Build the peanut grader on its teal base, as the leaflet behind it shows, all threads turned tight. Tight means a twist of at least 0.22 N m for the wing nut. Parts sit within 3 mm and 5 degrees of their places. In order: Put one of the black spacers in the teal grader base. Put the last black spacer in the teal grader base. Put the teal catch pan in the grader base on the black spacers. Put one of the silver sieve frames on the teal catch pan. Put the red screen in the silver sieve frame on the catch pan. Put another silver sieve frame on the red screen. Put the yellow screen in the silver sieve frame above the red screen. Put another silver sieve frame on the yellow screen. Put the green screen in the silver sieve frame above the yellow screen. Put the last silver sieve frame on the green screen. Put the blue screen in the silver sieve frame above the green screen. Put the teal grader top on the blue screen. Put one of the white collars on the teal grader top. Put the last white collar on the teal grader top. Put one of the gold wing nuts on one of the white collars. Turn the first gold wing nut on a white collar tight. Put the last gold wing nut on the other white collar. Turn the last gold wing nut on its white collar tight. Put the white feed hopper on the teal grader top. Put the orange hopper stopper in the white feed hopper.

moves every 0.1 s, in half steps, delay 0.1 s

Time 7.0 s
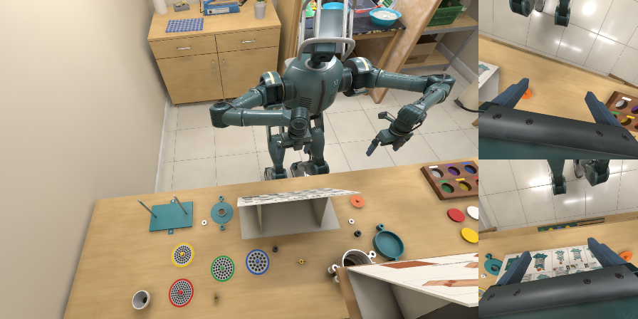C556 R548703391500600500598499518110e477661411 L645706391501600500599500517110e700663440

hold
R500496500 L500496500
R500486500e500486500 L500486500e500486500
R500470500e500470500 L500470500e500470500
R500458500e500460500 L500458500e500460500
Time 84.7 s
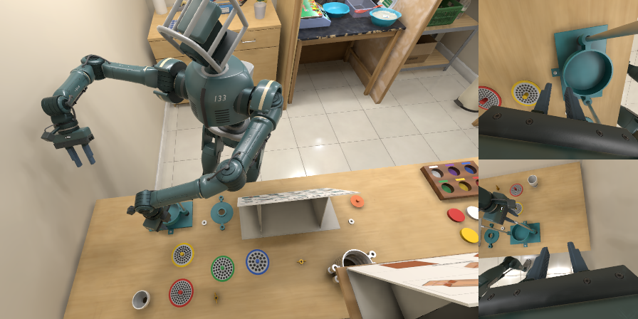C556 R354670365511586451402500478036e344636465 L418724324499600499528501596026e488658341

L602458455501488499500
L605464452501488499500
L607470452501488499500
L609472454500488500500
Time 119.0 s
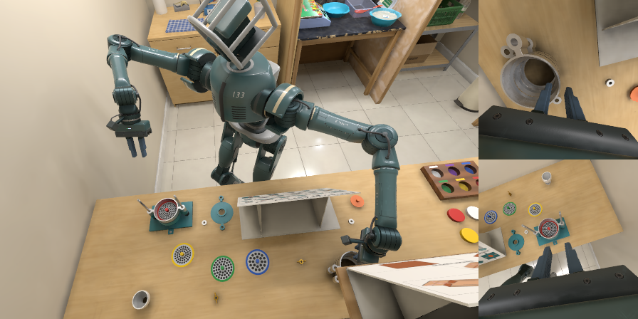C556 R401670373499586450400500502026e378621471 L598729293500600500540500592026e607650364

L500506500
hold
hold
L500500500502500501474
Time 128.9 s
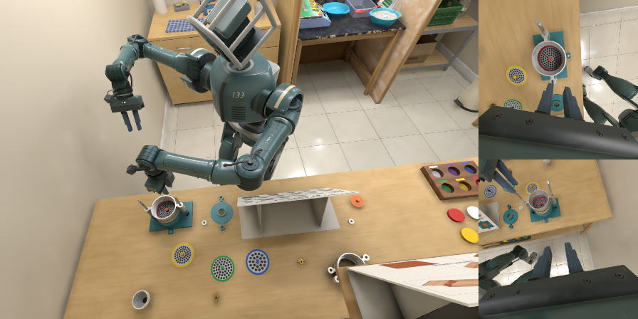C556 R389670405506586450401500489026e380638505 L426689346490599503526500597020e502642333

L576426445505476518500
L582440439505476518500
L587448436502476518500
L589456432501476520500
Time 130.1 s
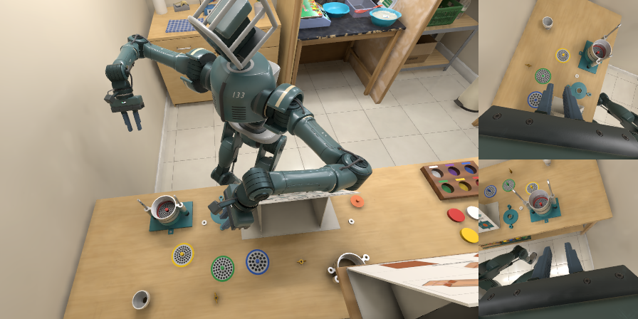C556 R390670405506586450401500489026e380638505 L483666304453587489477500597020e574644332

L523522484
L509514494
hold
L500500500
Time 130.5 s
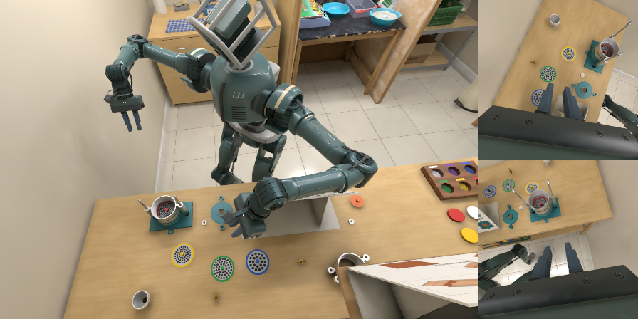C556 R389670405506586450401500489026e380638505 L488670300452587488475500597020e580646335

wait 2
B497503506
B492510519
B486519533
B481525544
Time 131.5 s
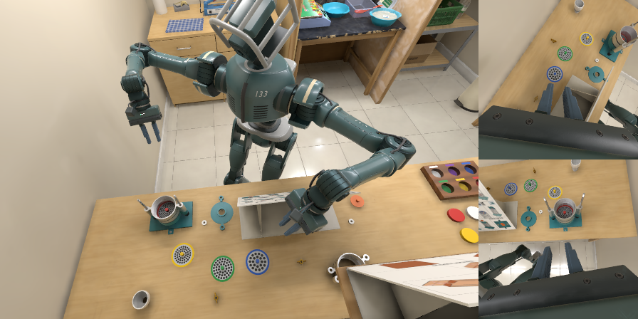C556 R416670387514587452404500472026e389638484 L531670301455587479459500591020e615646351

B489514525
B496505511
hold
hold
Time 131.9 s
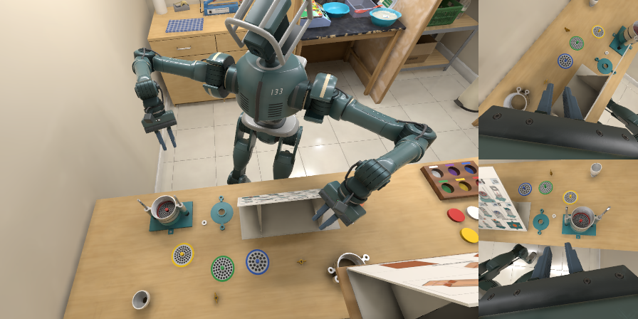C556 R430669381518587453407500464026e395638475 L552670304456586475451500587020e631646361

hold
hold
hold
hold
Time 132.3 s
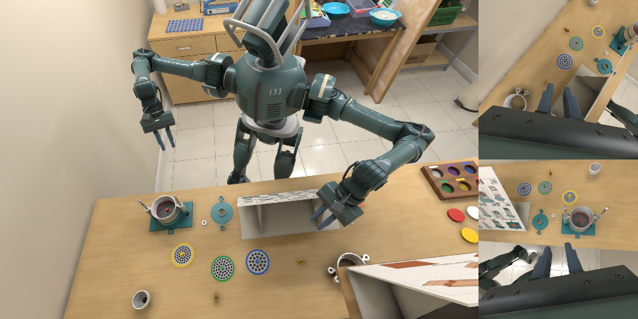C556 R428670381518586453407500464026e394638475 L550670304456587476452500587020e630646360

R501500483500502500508
R502500463499506499500
R503504431497514500500
R503508404496522501500
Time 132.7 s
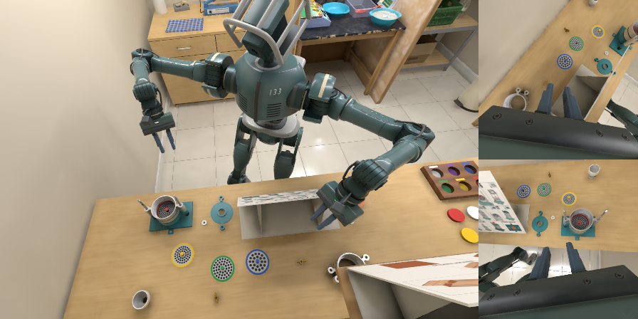C556 R428670377517586452406501466035e394637472 L550670304456587476452500587020e630646360

R502514388494528500500e509460404
R503522383493532498500e516464400
R503528383492534499500e522474398
R501536384490538501500e529482394
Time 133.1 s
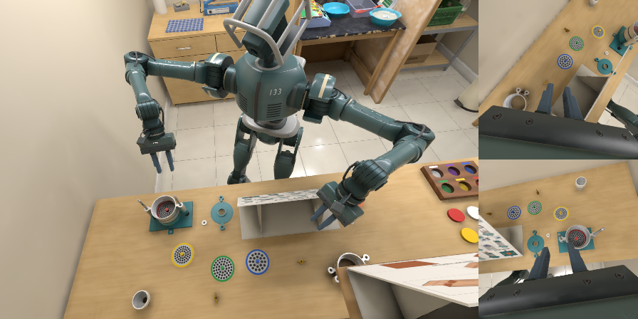C556 R429673354508585447401500486034e396628451 L550670304457587476451500587020e630646360

R501544390490538501500e536492396
R502552391490540501500e543502395
R502562400490542501500e549514398
R500570406489540502500
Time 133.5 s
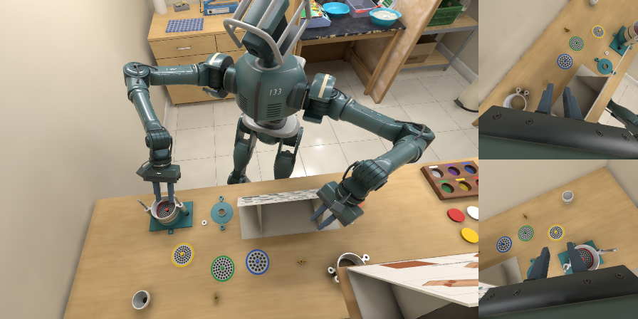C556 R429683329492582443401500515034e404626427 L550670304457587476451500587020e630646360

R498580416490538504500
R499590426491538505500
R499598439493536504500
R499604450493532504500
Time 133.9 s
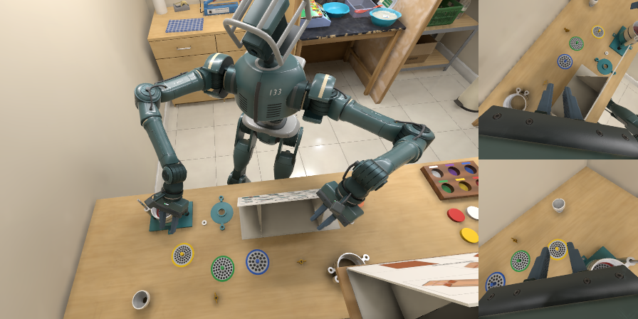C556 R429700310473578443410500543034e416635406 L550670304457587475451500587020e630646360

R499610463493528504500e563574444
R499608474494522502500e559574458
R500594484496514501500e546568473
R499576493
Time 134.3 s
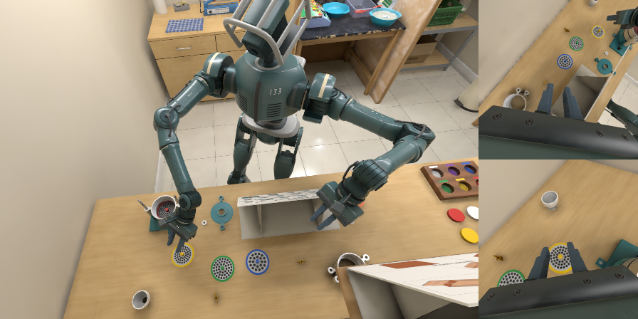C556 R428724301459575448421500561034e430651394 L550670304456587476452500587020e630646360

R499556496
R499540499
R500520500
hold
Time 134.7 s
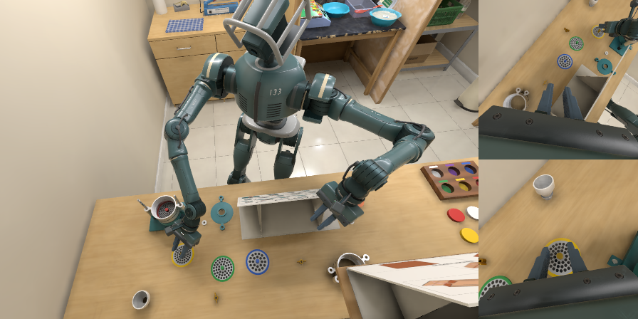C556 R428737300458574448423500563034e435661392 L550670304456587476452500587020e630646360

R500500500
hold
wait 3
R505514503
R510528505
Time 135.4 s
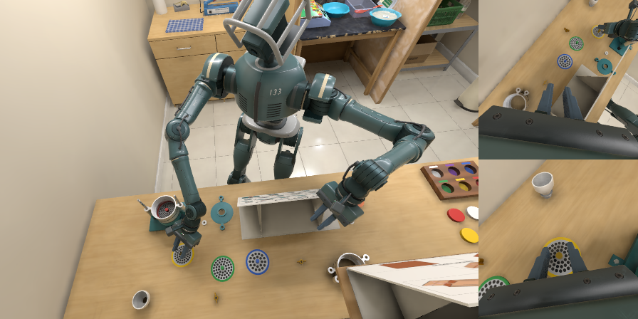C556 R428738300458574448423500563034e435662392 L550670304456587476452500587020e630646360

R508530503
R503522500
R500514500
hold
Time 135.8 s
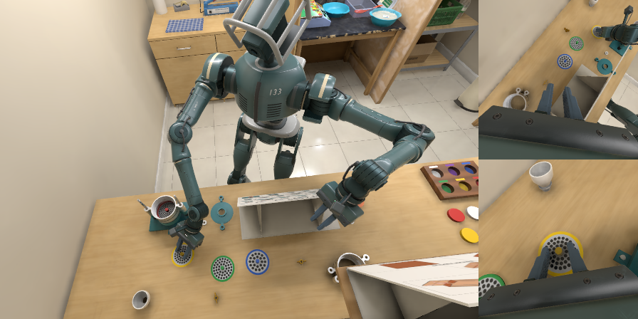C556 R430743300458574448423501563034e437666392 L550670304456587476452500587020e630646360

hold
R500500500501500501466
hold
R500500500
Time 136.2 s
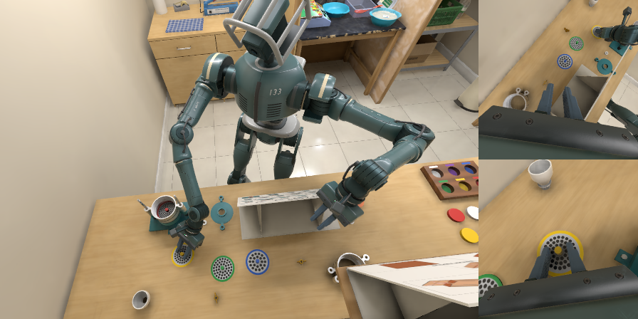C556 R430744300457574448423500563028e438666392 L550670304456587476452500587020e630646360

hold
hold
hold
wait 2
R500480500
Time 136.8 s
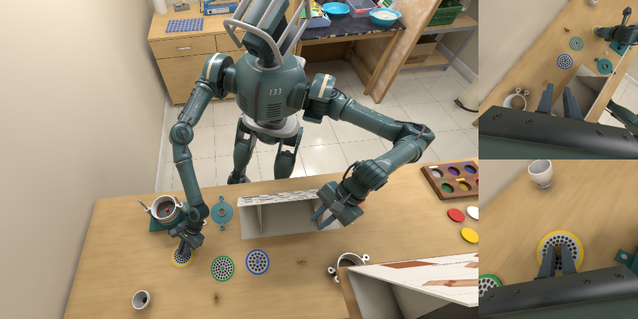C556 R430744300457574449423500563013e438666392 L550670304456587476452500587020e630646360

R500458500500498500500
R500426497500488500500
R500404500500480500500e451422520
R494388511500472500500
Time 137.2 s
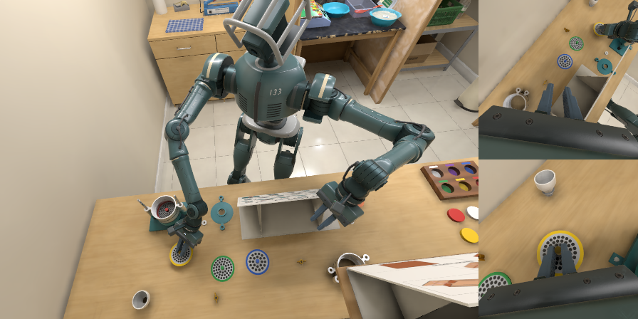C556 R430735300459574447420500560013e433660393 L550670304456587476452500587020e630646360

R490388528501468499500
R482392543501464499500
R477400555500460500500
R472404568500456500500e426434598
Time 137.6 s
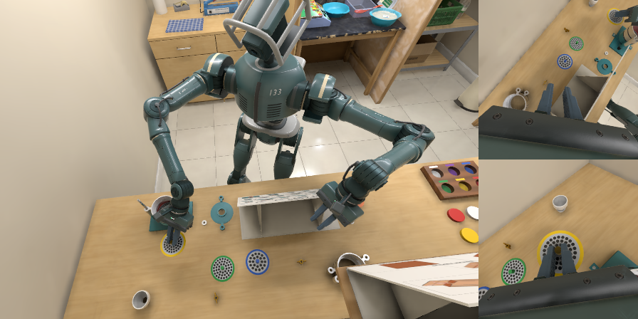C556 R428711306473574439408500540013e418641404 L550670304456587476452500587020e630646360

R470412575503456500500
R467420583503456500500
R465430590501456499500
R462448595501460499500
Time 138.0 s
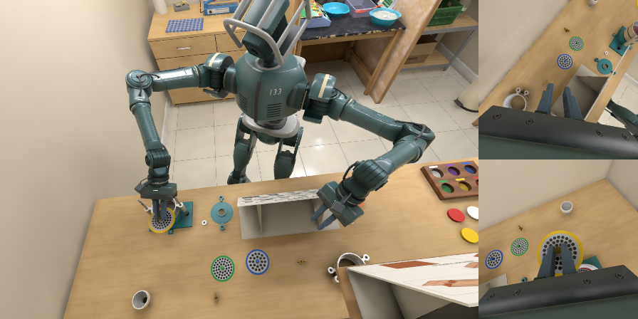C556 R422691322495574433400500508013e403630427 L550670304456587476452500587020e630646360

R460472597501464499500
R465508584500468500500
R472544565500472500500
R482568543503476500500
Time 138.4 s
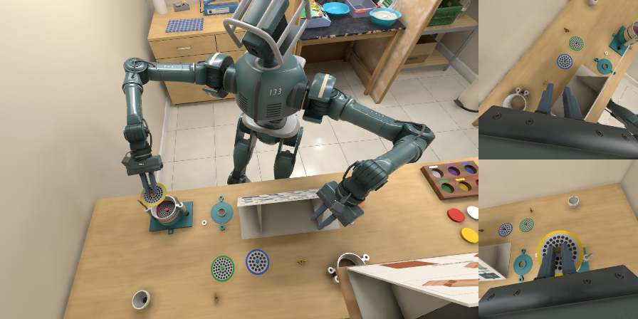C556 R414684342513574434402500480013e394634451 L550670304456587476452500587020e630646360

R492572524503482500500
R497556511500488500500
R500536506500494500500
R500518503500498500500
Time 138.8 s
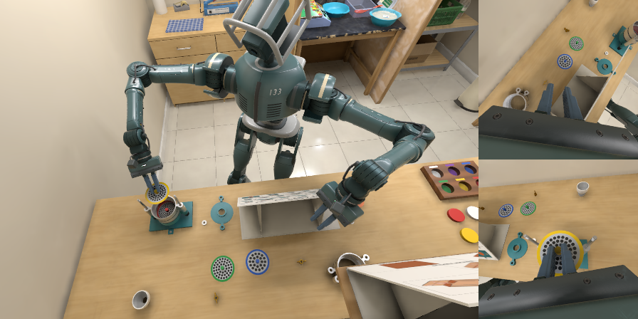C556 R412698349523574437406500466013e393642456 L550670304456587476452500587020e630646360

R500506500
hold
hold
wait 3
R504522483
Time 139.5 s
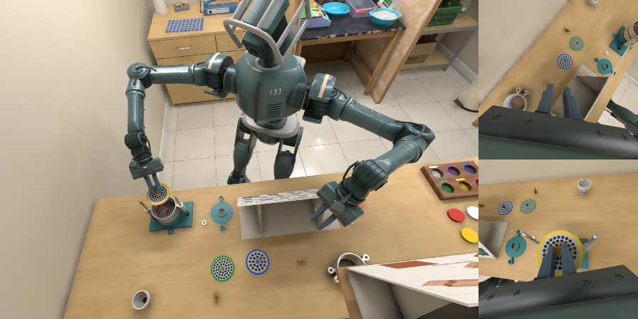C556 R412700349523574437406500465013e393643456 L550670304456587476452500587020e630646360

R507544469e504504456
R508558466
R507558472
R505542485
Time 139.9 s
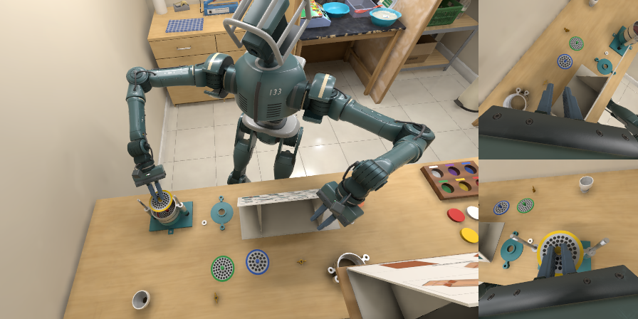C556 R413708344523574437406500465013e393644448 L550670304456587476452500587020e630646360

R500522494
R500514500
R500512500
R500508500
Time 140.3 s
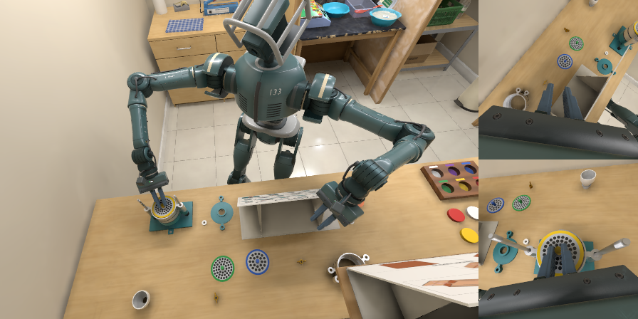C556 R414715341523574437406500465013e394647445 L550670304456587476452500587020e630646360

hold
R500500500
hold
R500502500
R500512500
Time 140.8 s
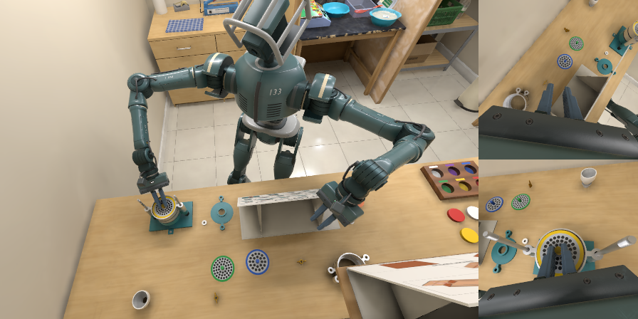C556 R414716341523574437406500466013e394647445 L550670304456587476452500587020e630646360

R500524500
R501524501
R500518503
R500510500
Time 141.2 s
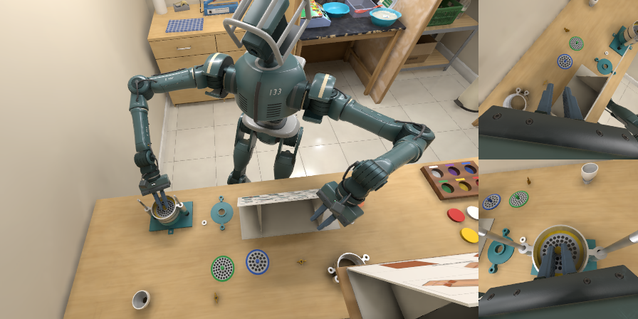C556 R414720342523574437406500466013e394649444 L550670304456587476452500587020e630646360

hold
hold
hold
R499502501500500500513
hold
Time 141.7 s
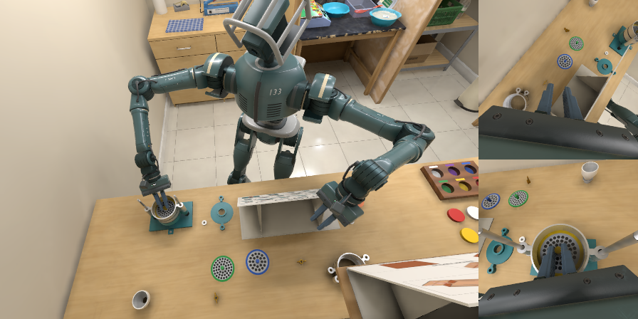C556 R414721341523574437406500466013e394650443 L550670304456587476452500587020e630646360

hold
hold
R500498500
hold
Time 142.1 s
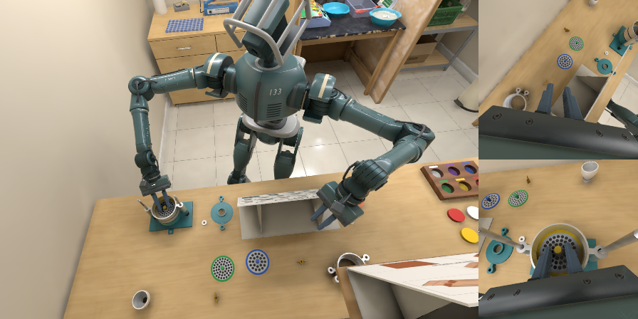C556 R413721342523574437406500466026e394650444 L550670304456587476452500587020e630646360

R500492503 L501490501500500500506
R498480507 L503474503501502499500
R492460518503500500500 L509456508502504496500
R487436530505504503500 L523444517503506492500
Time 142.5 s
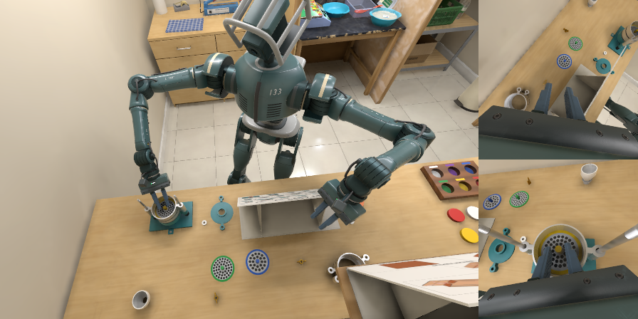C556 R413718343523574437406500466026e394649445 L550666304457587477452500588026e630646360

R483418542508506503500e496458549 L544458528505508490500
R483410547511508503500e498460552 L563492535505510490500
R481406551514508504500e500470554 L576534534506512489500
R480406553514510504500e503472548 L582570526508514485500
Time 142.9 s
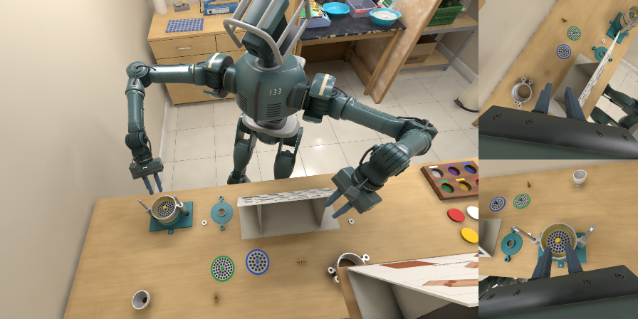C556 R410700352518579442405500470026e393641455 L561661311462591482458501591026e632644362

R481408551513510502500 L576592513508516482500
R483410550513508502500 L568604501508516479500
R483420544513506502500 L559608491508516479500
R486432539510506502500 L555612481508518479500
